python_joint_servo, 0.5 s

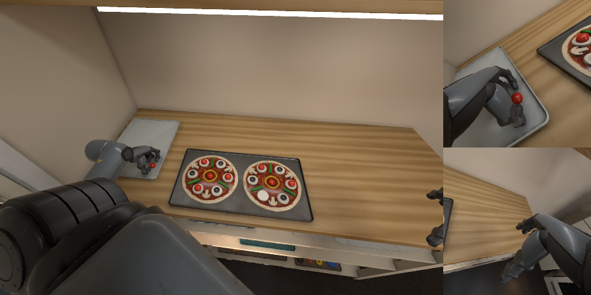R joints 36 85 -20 125 -113 80 -125, 488 -224 1094, 0 0 -100, 99 -12 0, 96, tips 17 -13 122, 29 106 123, 6 107 125, -18 107 121. L joints -43 23 36 124 53 -62 5, 269 540 862, 5 -21 -98, -89 -45 5, 20, tips 17 -21 107, 26 -71 108, 6 -44 75, -13 -40 67. Torso joints 697. Base. Head 38 48. Camera 112 48 1451, 53 41 -74, 62 -79 0
right.servo_j([0.624, 1.477, -0.354, 2.179, -1.976, 1.401, -2.185])
right.gripper.move(0.096)
right.move_thumb(0.017, -0.013, 0.122)
right.move_index(0.029, 0.106, 0.123)
right.move_middle(0.006, 0.107, 0.125)
right.move_ring(-0.018, 0.107, 0.121)
left.servo_j([-0.743, 0.402, 0.631, 2.166, 0.916, -1.086, 0.079])
left.gripper.move(0.020)
left.move_thumb(0.017, -0.021, 0.107)
left.move_index(0.026, -0.071, 0.108)
left.move_middle(0.006, -0.044, 0.075)
left.move_ring(-0.013, -0.040, 0.067)
torso.move(0.697)
base.move(0.000, 0.000, 0.000)
head.move(0.663, 0.836)

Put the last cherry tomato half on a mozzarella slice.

right.servo_j([0.626, 1.475, -0.355, 2.179, -1.976, 1.404, -2.184])
left.servo_j([-0.744, 0.403, 0.631, 2.162, 0.918, -1.088, 0.077])
left.gripper.move(0.011)
left.move_thumb(0.017, -0.026, 0.107)
left.move_index(0.025, -0.063, 0.109)
left.move_ring(-0.013, -0.040, 0.066)
head.move(0.662, 0.837)
